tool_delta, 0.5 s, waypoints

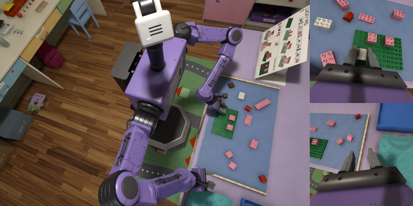R 166 931 -48, 71 71 -2, -2 0 -100, 40. L 307 1029 347, 67 70 -26, -36 0 -93, 30. Base. Camera 1077, -12 92 37, 99 13 0

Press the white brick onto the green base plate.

R500500500499500501500 L498500504500500500470 B500500500
